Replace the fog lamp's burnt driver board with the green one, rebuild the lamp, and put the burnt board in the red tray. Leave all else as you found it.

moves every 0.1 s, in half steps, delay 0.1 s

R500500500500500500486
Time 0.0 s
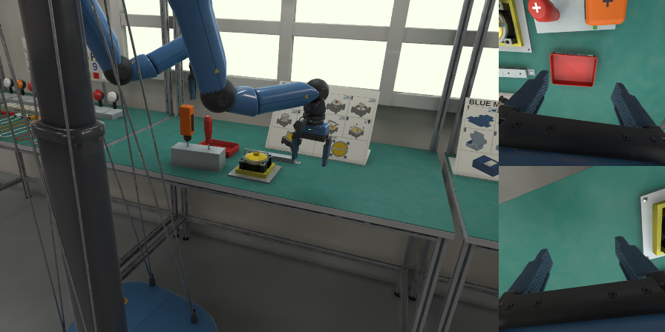C523 R551615535501600500412501548094e478554502 L458583602500600500412500548094e393550563

R499498502500496500500 L498500499501504498500
R499498502502492501500 L495498496502510494500
R498498506506484502500 L488498491504518495500
R499498508507474503500 L482498487504526495500
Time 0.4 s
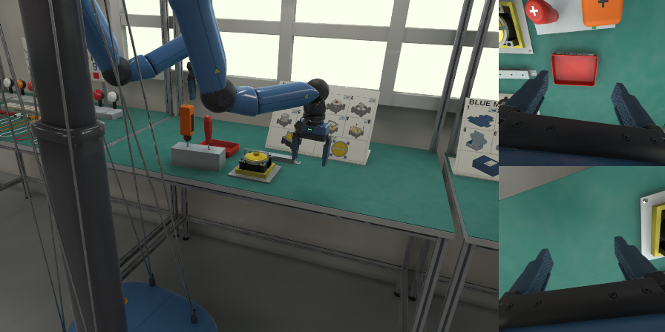C523 R551615535500600500411500546092e478554502 L458583602502600501414501552094e391551563

R498496510507468503500 L479498483502532494500
R498496510507466503500 L477496483502536494500
R498498510507466503500 L477496483502536494500
R496498511509466504500 L477498483502536494500
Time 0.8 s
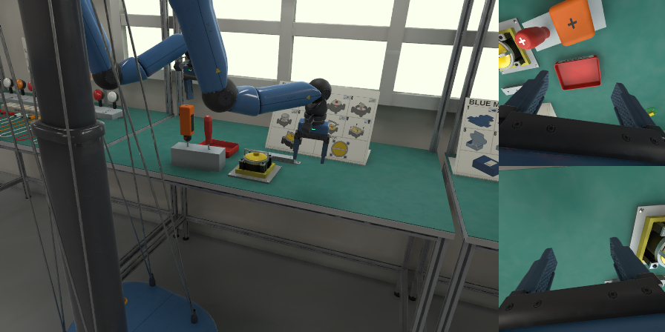C523 R551615538497600506402496521080e479554502 L453583598507600502431503573094e385553559

R496496511509466504500 L477498483502536494500
R498496512509466504500 L477496483502536494500
R498496512507466503500 L477496483502536494500
R496496509507466503500 L479498483502536494500
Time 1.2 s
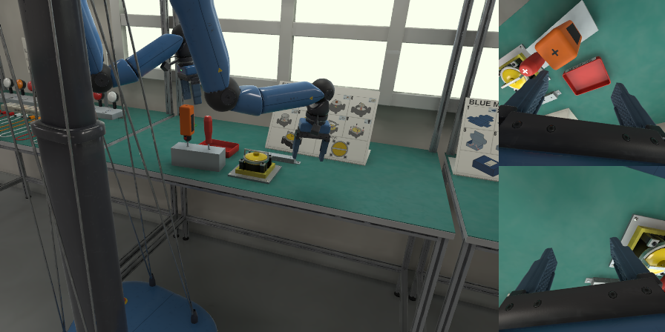C523 R550614540492599511400493494080e481553503 L447582594513599501454505589094e379555555

R496496509509464504500 L479498483503536493500
R496496511509464504500 L477498483503534493500
R496496509509466504500 L477496481503534493500
R496496509509466504500 L477496481505536493500
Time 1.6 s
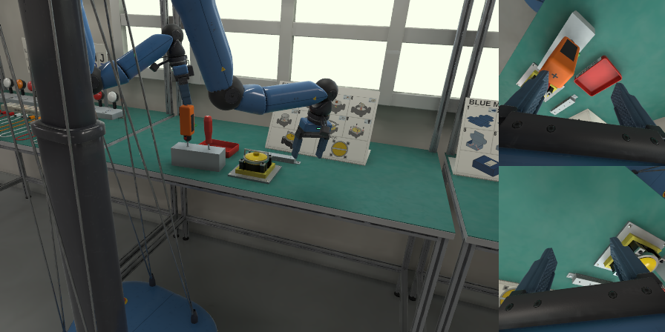C523 R549614543486598515406492467080e483553504 L442582591518598499480504598094e372556551

R496496509507466503500 L477498483504536495500
R498496510507466503500 L477498483502536494500
R498498510509466504500 L477496483503536493500
R496496509509466504500 L477496481503534493500
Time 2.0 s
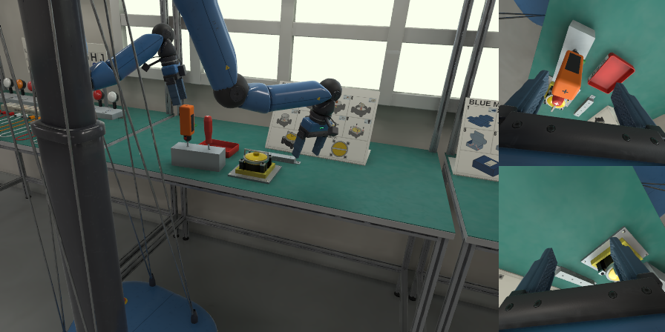C523 R549613545480597516416492446080e486551505 L438581587522598497505502600094e366557547

R495496509507466503500 L482498485502528494500
R496496509507466503500 L486498491501518496500
R496498509509466504500 L493500495501510498500
R498496510509466504500 L499500497
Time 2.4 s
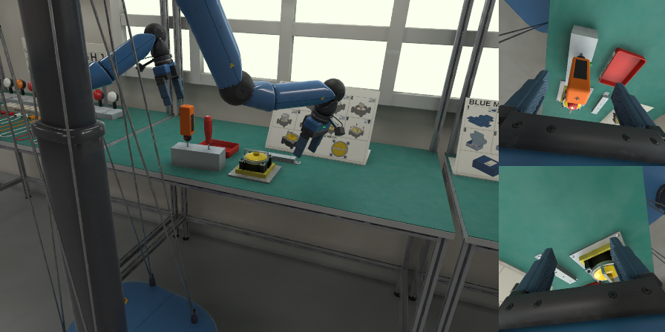C523 R548612547473595516436495423080e490550507 L433580584525597493527500596094e361557544

R498496510507466503500
R497496507507466503500
R498496506507474503500
R497498503506482502500
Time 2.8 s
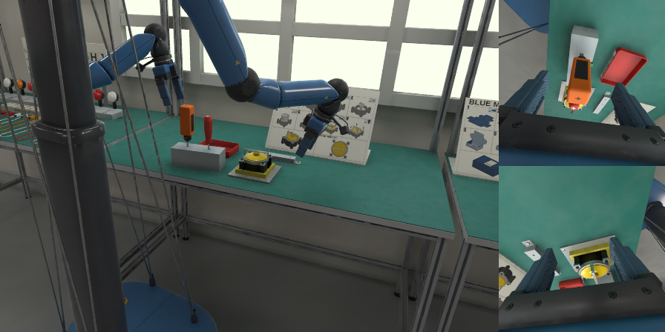C523 R547612549467593514456498410080e494548509 L434580584525597493527500596094e361557544

R497498501502490501500
hold
hold
R500500500 L500502500
L507514498499500502500
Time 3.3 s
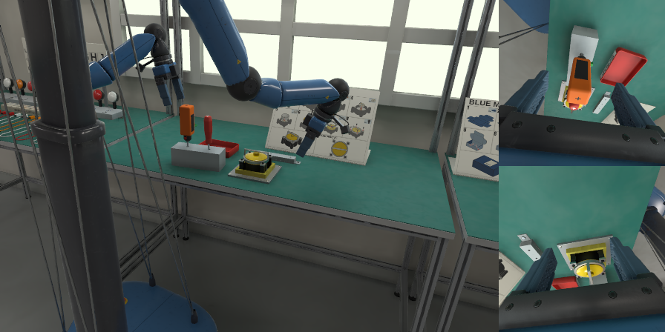C523 R547611549465593513464500407080e495547509 L433580584525597493527500596094e361557544

L519530496499500502472
L531546492
L538558491500498500500
L538560491
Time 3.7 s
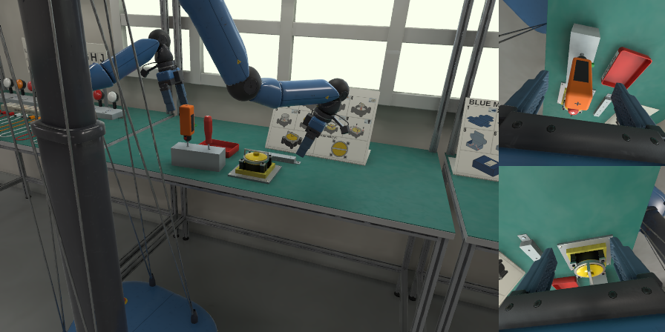C523 R547612549465593513464500407080e495547509 L437587583524597493527500596094e361557544

L534556489
L524542492
L515524495
L507510498
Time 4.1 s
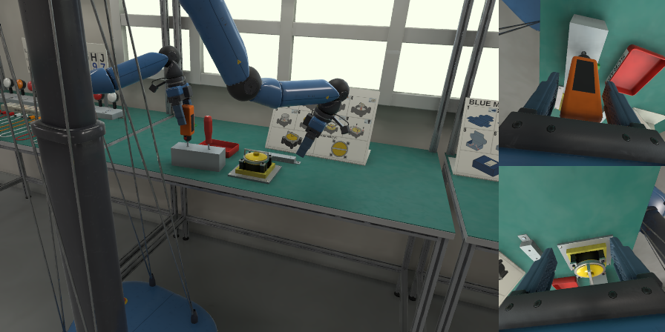C523 R547612549465593513464500407080e495547509 L445599581524597493527501596066e363557545

hold
hold
L500500500500500500460
L500500500500500500460
L500498500500500500460
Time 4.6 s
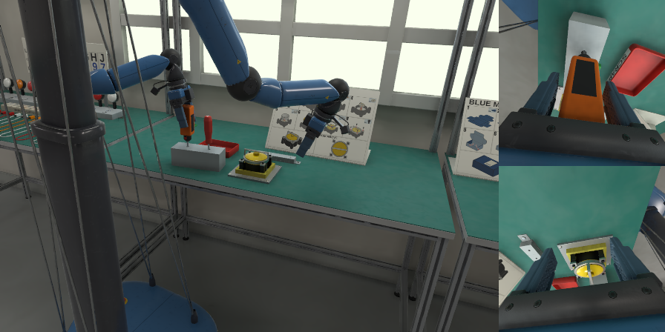C523 R547612549465593513464500407080e495547509 L446600581524597493527500596066e363557546

hold
hold
L500500500500500500460
L500500500500500500490
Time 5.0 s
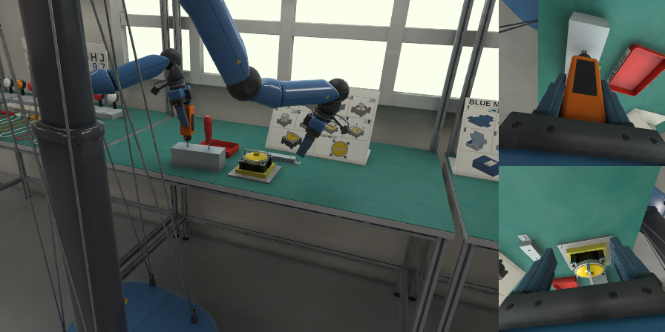C523 R547612549465593513464500407080e495547509 L446600581524597493527500596047e363557546

L500500500500500500490
L500500500500500500490
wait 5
L500492500
L500480500
L500458500
L500440500
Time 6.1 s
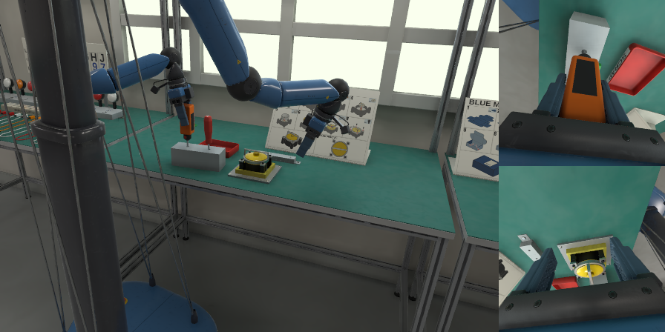C523 R547612549465593513464500407080e495547509 L446598581524597493527501596046e363557546

L500430500
L502430494
L515446467500494500500
L530468437500488500500
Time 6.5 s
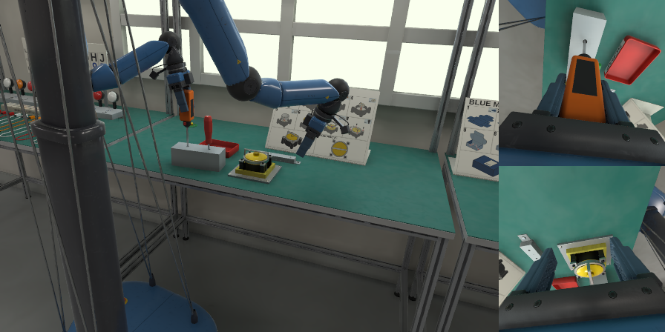C523 R547612549465593513464500407080e495547509 L446585580524597493526500596046e367557548

L541486421500486500500
L546494419498484499500
L557500428498482499500
L571502443500482500500
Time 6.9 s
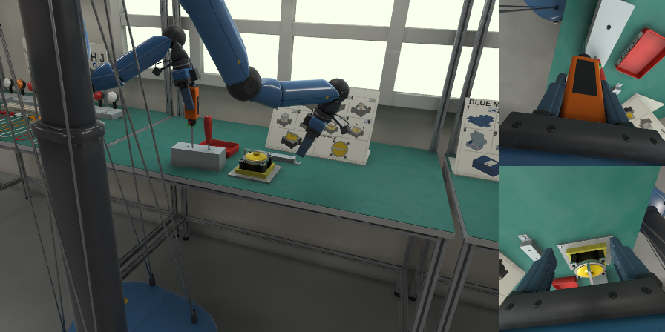C523 R547612549465593513464500407080e495547509 L454581565525597496516500599046e369557547

L583502467500482500500
L593500490498482499500
L596500506498482499500
L596500513501484498500
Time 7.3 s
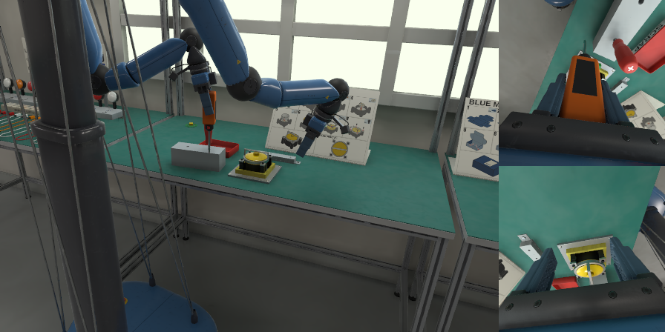C523 R547612549465593513464500407080e495547509 L471581556525597499502501600046e383555548

L591498515501484498500
L582498516501486498500
L560498512501490498500
L538498508500492500500
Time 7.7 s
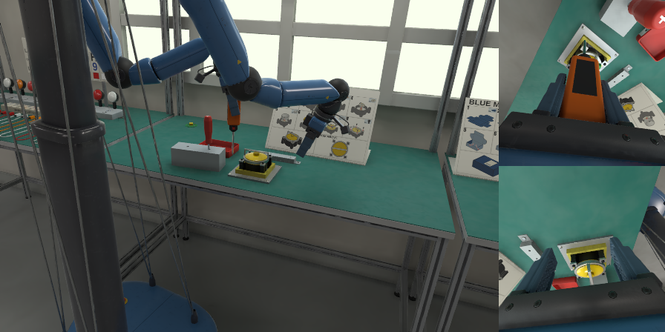C523 R547612549465593513464500407080e495547509 L491582559525597502490500600046e400549550

L518496505
hold
hold
hold
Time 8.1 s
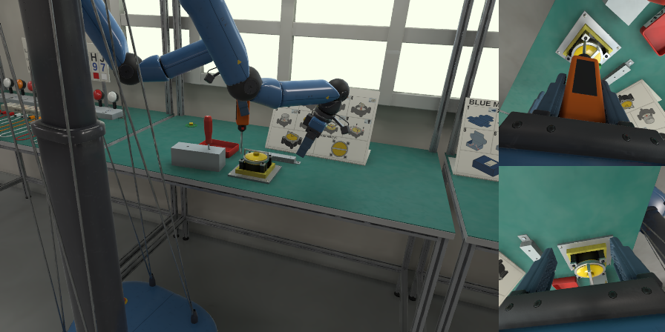C523 R547612549465593513464500407080e495547509 L496582559525597503487500599046e405547550

L500498500
L502510501
L502532501501500498500
L502542501502500501500
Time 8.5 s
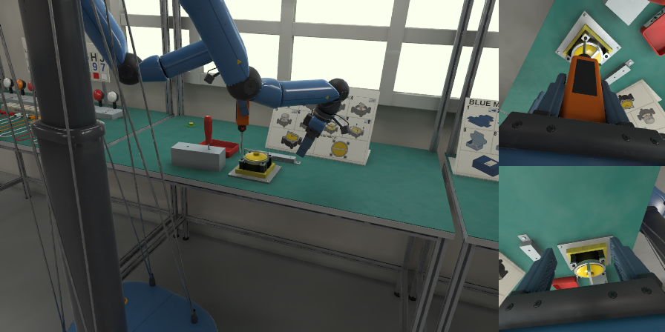C523 R547612549465593513464500407080e495547509 L496583559525597503487500599046e405547550

L500532500501500503500
L496524500
L496524500499500502500
hold
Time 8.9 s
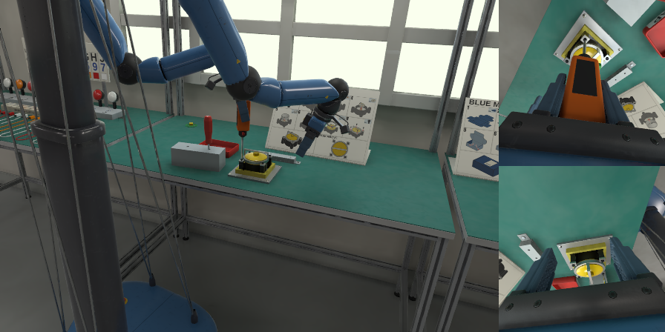C523 R547611549465593513464500407080e495547509 L497587559525597504487500599046e405547550

L497524501
hold
hold
L496524500
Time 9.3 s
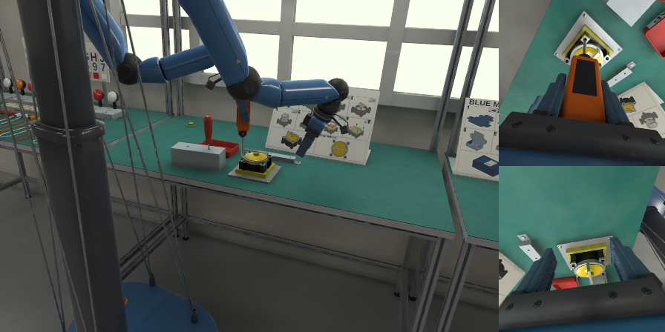C523 R547611549465593513464500407080e495547509 L497587560525597503487500599046e405547550

hold
L496524500
L496524500
hold
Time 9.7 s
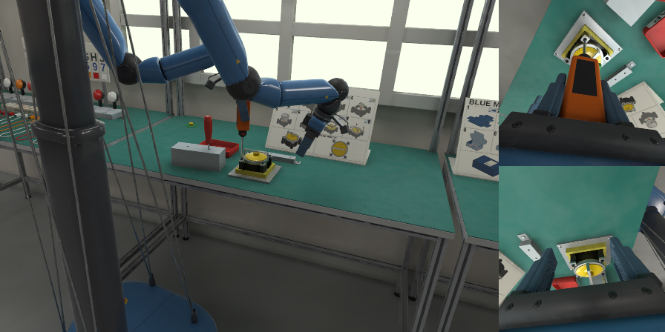C523 R547611549465593513464500407080e495547509 L497587560525597504487500599046e405547550

L496524500
L496524500
hold
L496524500
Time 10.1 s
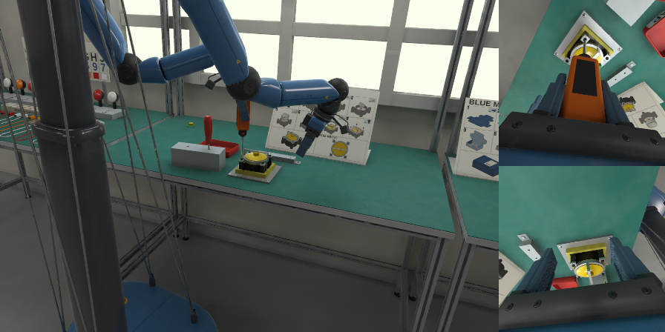C523 R547611549465593513464500407080e495547509 L497587560525597503487500599046e405547550

hold
L496524500
hold
hold
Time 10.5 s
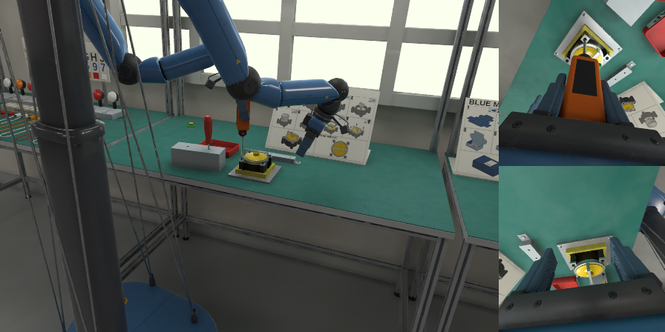C523 R547611549465593513464500407080e495547509 L497587560525597503487500599046e405547550

L496524500
hold
L496524500
hold
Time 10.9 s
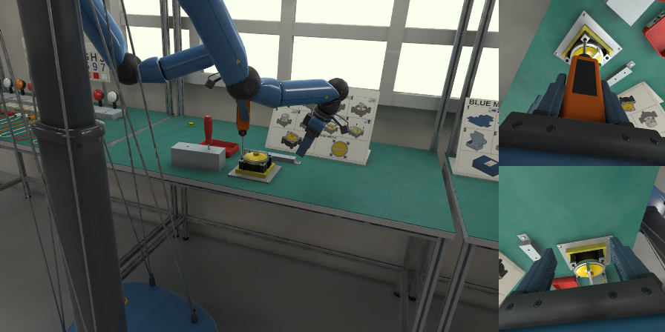C523 R547611549465593513464500407080e495547509 L497586559525597504487500599046e405547550

hold
hold
hold
hold
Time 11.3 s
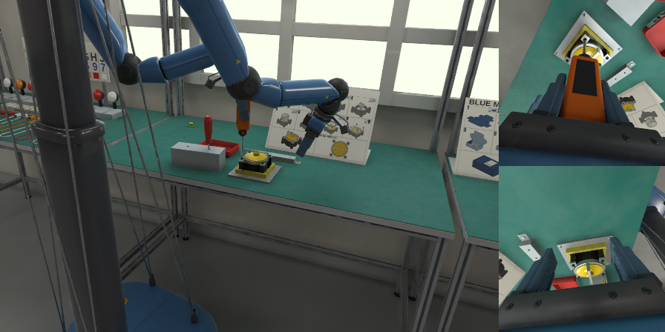C523 R547611549465593513464500407080e495547509 L497586559525597503487500599046e405547550

hold
hold
hold
hold
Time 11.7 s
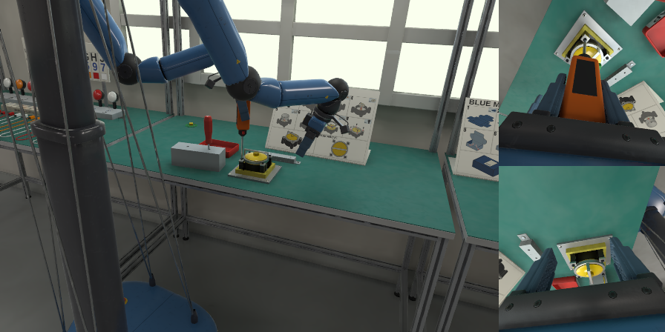C523 R547611549465593513464500407080e495547509 L497586559525597503487500599046e405547550

hold
hold
hold
hold
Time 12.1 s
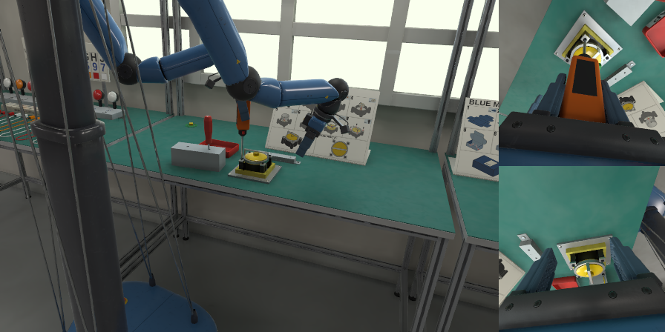C523 R547611549465593513464500407080e495547509 L497586559525597503487500599046e405547550

hold
hold
hold
hold
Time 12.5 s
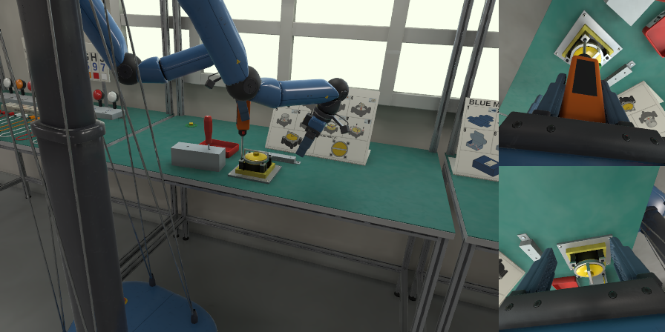C523 R547611549465593513464500407080e495547509 L497586559525597503487500599046e405547550

hold
hold
hold
hold
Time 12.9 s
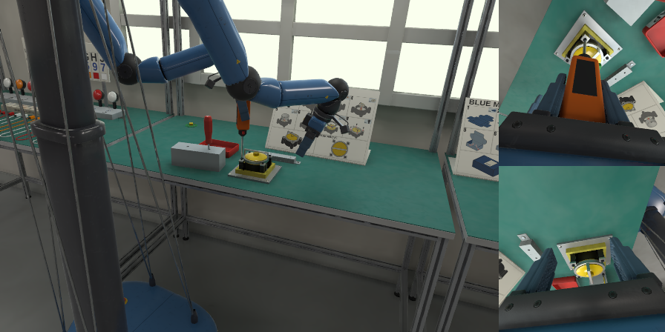C523 R547611549465593513464500407080e495547509 L497586559525597503487500599046e405547550

hold
hold
hold
hold
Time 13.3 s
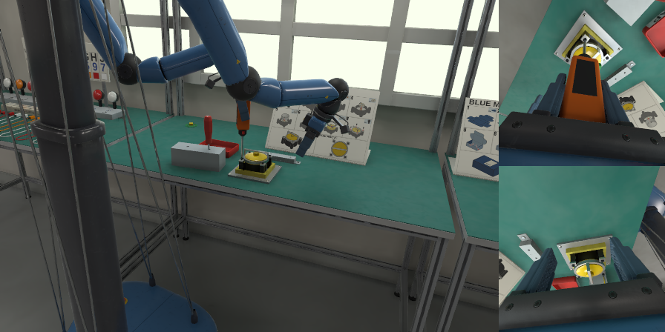C523 R547611549465593513464500407080e495547509 L497586559525597503487500599046e405547550

hold
hold
hold
hold
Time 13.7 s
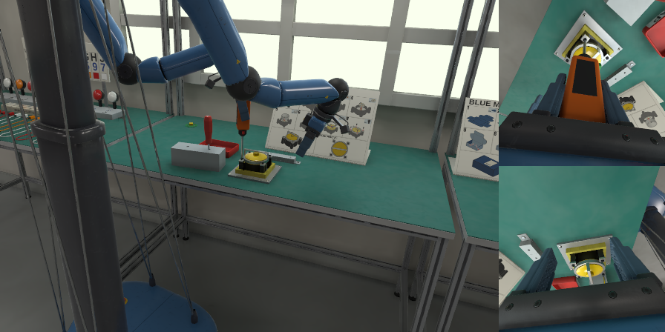C523 R547611549465593513464500407080e495547509 L497586559525597503487500599046e405547550

hold
hold
hold
hold
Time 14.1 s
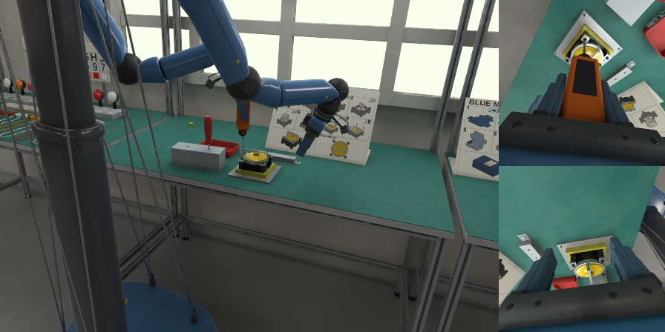C523 R547611549465593513464500407080e495547509 L497586559525597503487500599046e405547550

hold
hold
hold
hold
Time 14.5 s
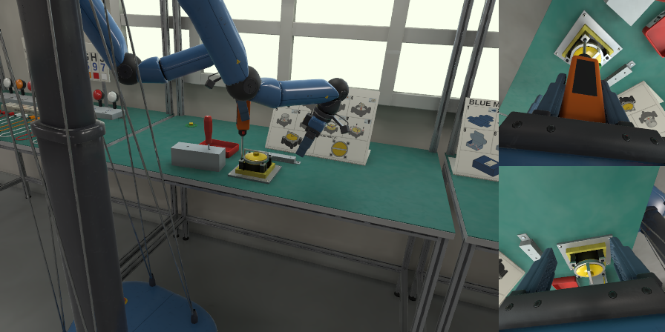C523 R547611549465593513464500407080e495547509 L497586559525597503487500599046e405547550

hold
hold
hold
hold
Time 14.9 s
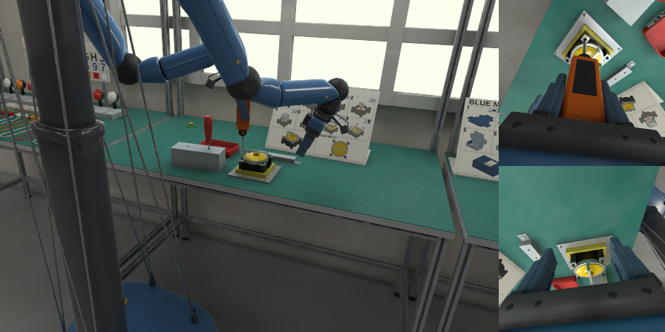C523 R547611549465593513464500407080e495547509 L497586559525597503487500599046e405547550

hold
hold
hold
hold
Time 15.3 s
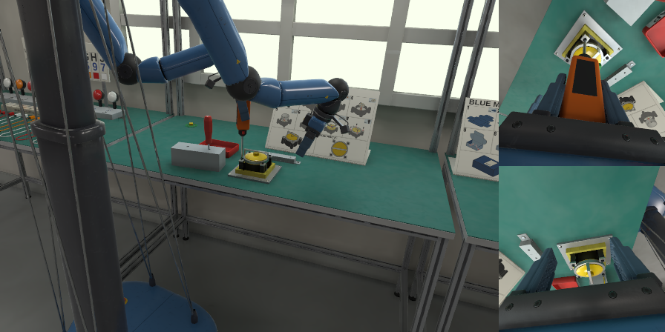C523 R547611549465593513464500407080e495547509 L497586559525597503487500599046e405547550

hold
hold
hold
hold
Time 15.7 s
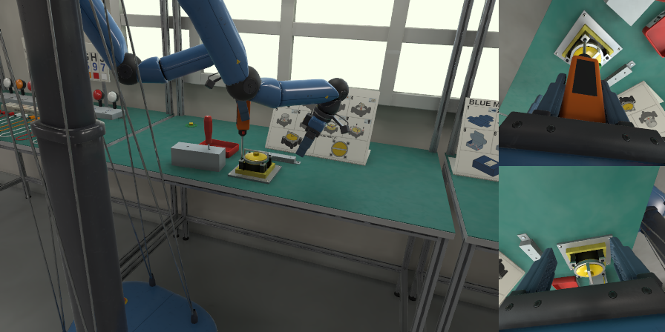C523 R547611549465593513464500407080e495547509 L497586559525597503487500599046e405547550

hold
hold
hold
hold
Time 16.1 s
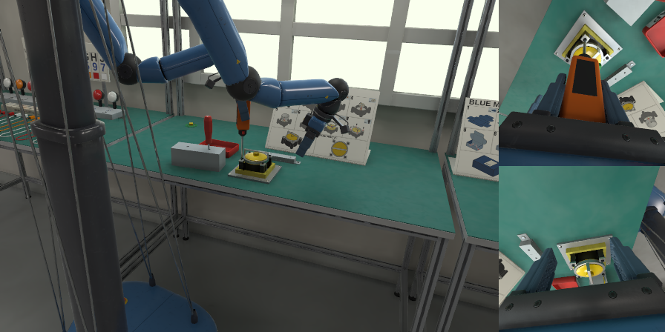C523 R547611549465593513464500407080e495547509 L497586559525597503487500599046e405547550

hold
hold
hold
hold
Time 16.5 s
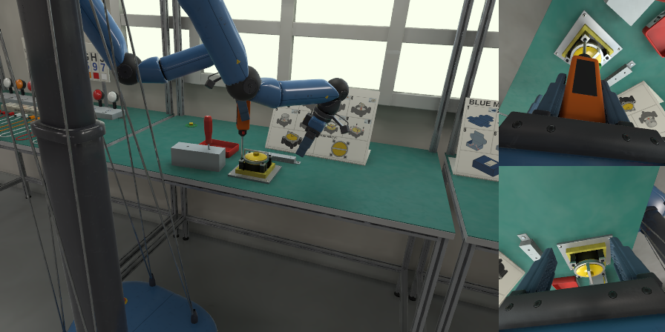C523 R547611549465593513464500407080e495547509 L497586559525597503487500599046e405547550

hold
hold
hold
hold
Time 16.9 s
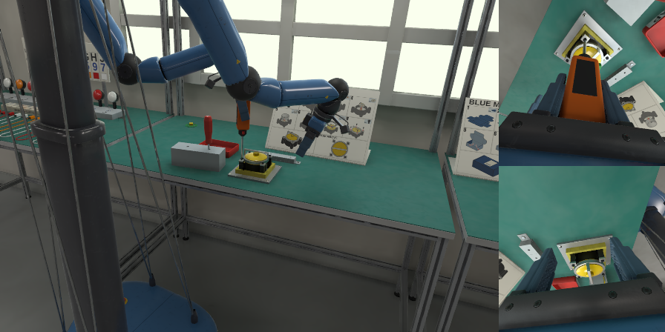C523 R547611549465593513464500407080e495547509 L497586559525597503487500599046e405547550

hold
hold
hold
hold
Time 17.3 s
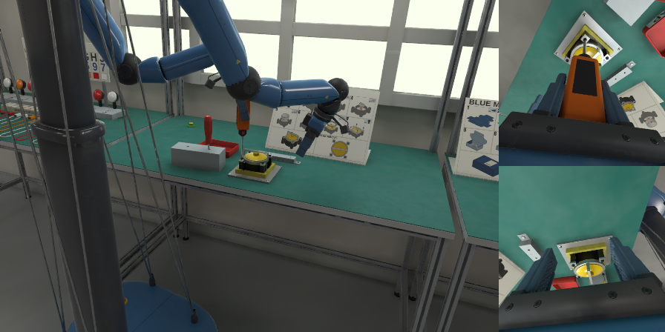C523 R547611549465593513464500407080e495547509 L497586559525597503487500599046e405547550

hold
hold
hold
hold
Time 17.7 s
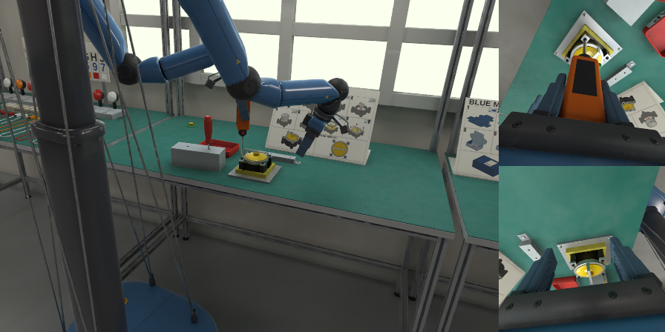C523 R547611549465593513464500407080e495547509 L497586559525597503487500599046e405547550

hold
hold
hold
hold
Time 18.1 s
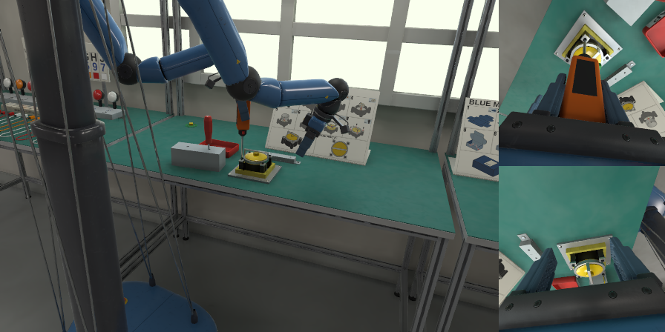C523 R547611549465593513464500407080e495547509 L497586559525597503487500599046e405547550

hold
hold
hold
hold
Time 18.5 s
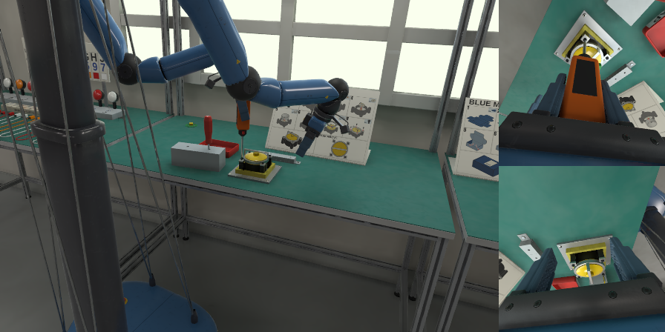C523 R547611549465593513464500407080e495547509 L497586559525597503487500599046e405547550

hold
hold
hold
hold
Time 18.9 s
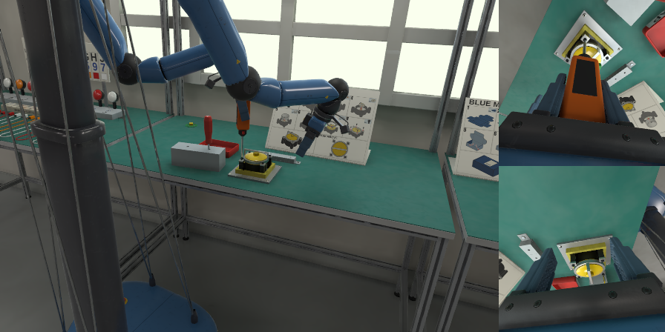C523 R547611549465593513464500407080e495547509 L497586559525597503487500599046e405547550

hold
hold
hold
hold
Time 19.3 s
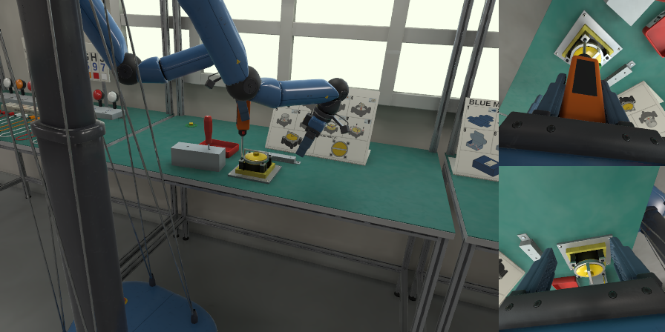C523 R547611549465593513464500407080e495547509 L497586559525597503487500599046e405547550

hold
hold
hold
hold
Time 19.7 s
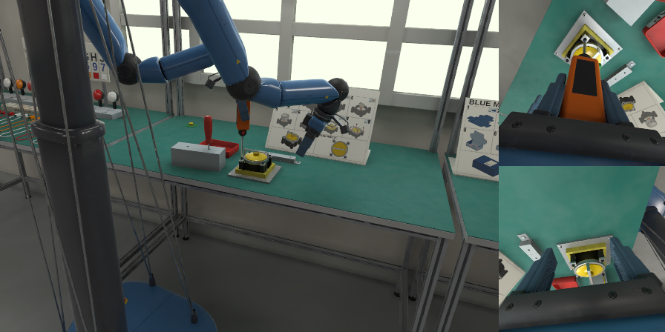C523 R547611549465593513464500407080e495547509 L497586559525597503487500599046e405547550

hold
hold
hold
hold
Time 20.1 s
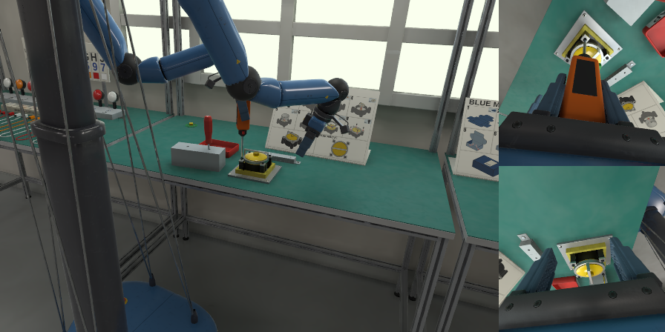C523 R547611549465593513464500407080e495547509 L497586559525597503487500599046e405547550

hold
hold
hold
hold
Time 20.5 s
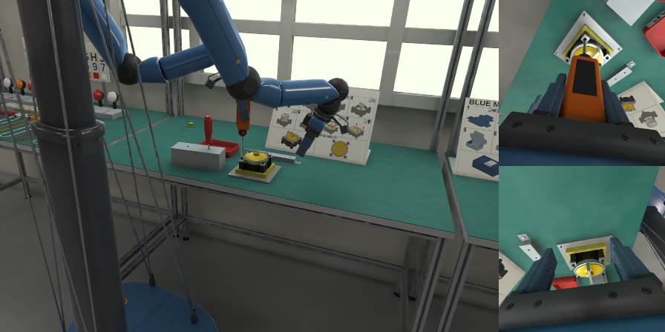C523 R547611549465593513464500407080e495547509 L497586559525597503487500599046e405547550

hold
hold
hold
hold
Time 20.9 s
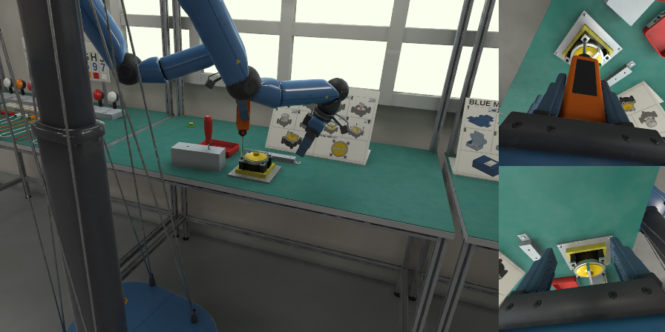C523 R547611549465593513464500407080e495547509 L497586559525597503487500599046e405547550

hold
hold
hold
hold
